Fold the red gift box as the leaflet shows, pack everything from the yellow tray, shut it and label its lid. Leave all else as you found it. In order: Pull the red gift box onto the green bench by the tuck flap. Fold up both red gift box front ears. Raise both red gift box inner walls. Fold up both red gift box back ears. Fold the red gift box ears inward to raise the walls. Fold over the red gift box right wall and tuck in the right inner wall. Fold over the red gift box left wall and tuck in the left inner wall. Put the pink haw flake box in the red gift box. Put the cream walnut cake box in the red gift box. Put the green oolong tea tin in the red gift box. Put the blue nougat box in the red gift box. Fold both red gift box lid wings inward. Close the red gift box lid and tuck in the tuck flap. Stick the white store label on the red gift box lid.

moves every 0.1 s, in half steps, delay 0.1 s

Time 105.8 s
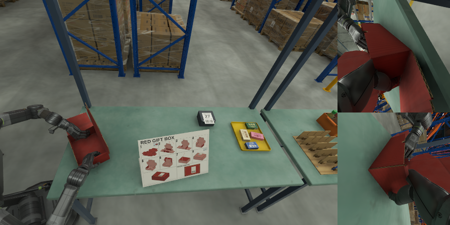C545 R409741378545578543444487582015t517537623i521566624m504567624r487567621l472569609e379733271 L375742429557566550445485582000t515459623i521446626m503449623r488451620l473450608e276731465

R500502502483492496500t504536480
R498492504480494500500t504536480i500484495m500491497l500498500
R497486506484496502500t504534480i500484494r501496499
Ri500483494m501491497r501495499l500498500
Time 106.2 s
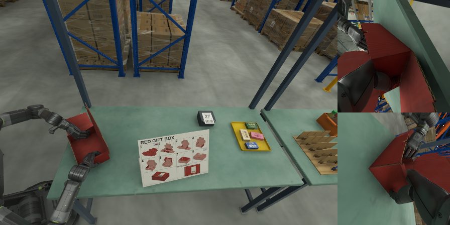C545 R409741377543584533442497582007t517542622i520564624m504564624r487564621l472568609e383730276 L375742428557566550445485582000t515459623i521446627m503449623r488451620l473450608e276731465

hold
R496498502500500500500
hold
R498498504500500500500
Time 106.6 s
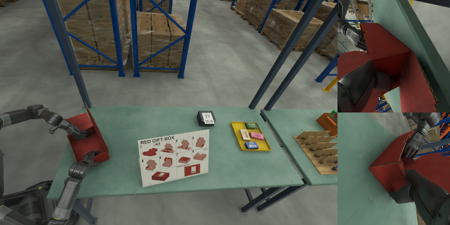C545 R409740377543585531441500581006t517542623i521563624m504563624r488563621l472566609e385729278 L375742428557566550445485582000t515459623i521446627m503449623r488452620l473450608e276731465

hold
hold
R498500502510500501500t502531482i499485495m500493498
R498504502520502502500t501525487i499489496m500495499r500497499
R498508500524502504500t500521490i500491497m500496499r500498499
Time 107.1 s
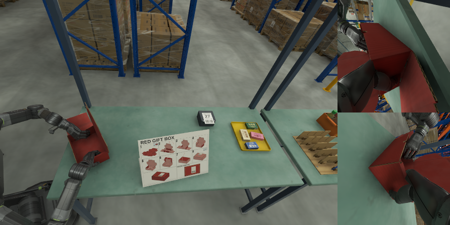C545 R409740377543583535441496581006t517542623i520563624m504563624r488563621l472566609e384729277 L375742428557566550445485582000t515459623i521446627m503449623r488452620l473450608e276731465

R498506500526502503500t500519492i500493498m500496499
R498512500526502501500t499518492i500495498m500497499r500498499
R500522500526500497500t499518492i500497499m500498499
R500530498520498496500t499518492i500499499m500499499r500499500
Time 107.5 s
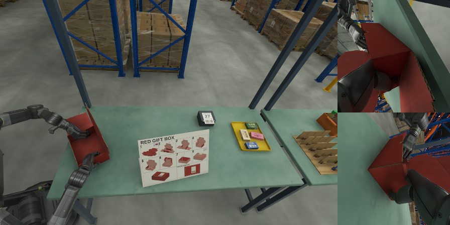C545 R409740378542578546444482581010t518538624i521562623m504563624r488564621l472566609e379733271 L375742428557566550445485582000t515459623i521446627m503449623r488451620l473450608e276731465

R502536498514496495500t499519493i500498500
Rt499519493i500499500
R502536498t499518493
R502536498509492493500
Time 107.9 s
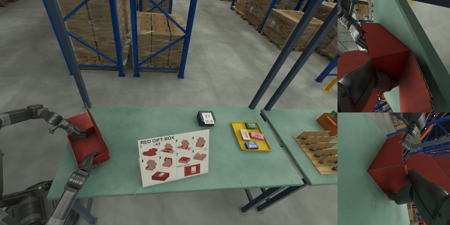C545 R408740378543577548446479582011t518537624i521562624m504563624r488565621l472567609e377734269 L375742429557566550445485582000t515459623i521446627m503449623r488451620l473450608e276731465

hold
Rt499517494
R502528500501490492500t501527488i500494498m500496499r500497499
R502516502489488491500t503539478i499487495m500492497r500495498l500498500
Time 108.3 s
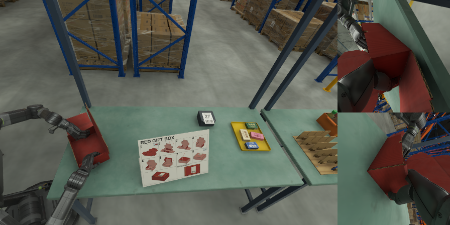C545 R408740378543577547447480582011t517537624i521561624m504563624r488565621l472567609e377734269 L375742429557566550445486582000t515459623i521446627m503449623r488451620l473450608e276731465

R500504504477488492500i499487495
R501494506471490495500t504537478i499487495m500492497l500498500
R499488506478494496500t504535479i500486494l500498500
R499488506490496497500i500485494m500492497l500498500
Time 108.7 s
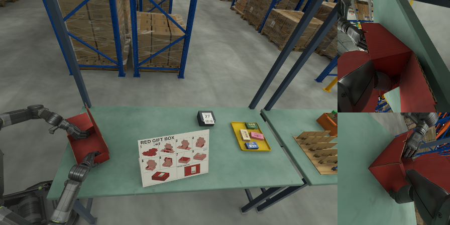C545 R409740377543584533442498582004t518543623i520561623m504562623r487562620l472565609e383730275 L375742428557566550445485582000t515459623i521446627m503449623r488451620l473450608e276731465

Rl500498500
R498498502r500498500l500498500
hold
hold
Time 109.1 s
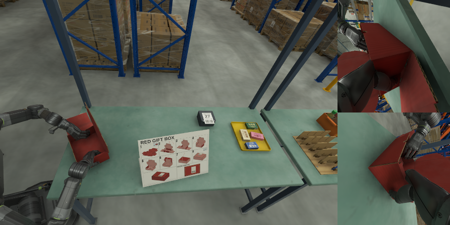C545 R409739377543585531441500581004t518542623i520561623m504561623r487562620l472563609e385729278 L375742428557566550445485582000t515459623i521446627m503449623r488452620l473450608e276731465

R498506502512502497500t501529484i501489496m501494498
R496514502522502494500t500524488i501491497m501496499r500499500l500501500
R496520500521500492500t500521490i500493497m501497499
R496520502517500492500t499519491i500494498m500497499
